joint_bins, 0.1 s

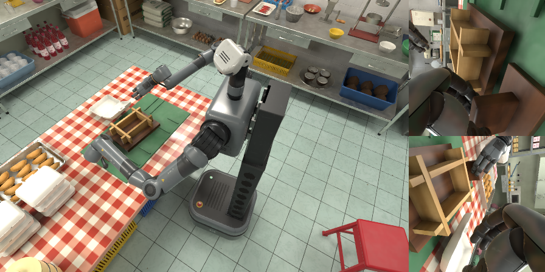R joints 54 66 -70 114 33 -32 -5, 643 -119 940, 67 -17 -73, 24 97 0, 33, tips 17 22 123, 26 72 125, 6 72 125, -13 41 67. L joints 29 40 -20 82 86 -56 -108, 690 220 840, 70 -13 -70, 18 98 0, 24, tips 17 -24 123, 25 -65 125, 6 -65 125, -13 -40 67. Torso joints 638. Base. Camera -90 713 1920, 21 -57 -80, -93 -38 2

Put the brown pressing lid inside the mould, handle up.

128 138 127 128 136 137 121 88 128 128 128 128 128 128 128 128 128 128 128 128 128 128 128 128 128 128 128 52 128 124 127 129 126 127 128 129 127 128 128 128 128 128 128 128
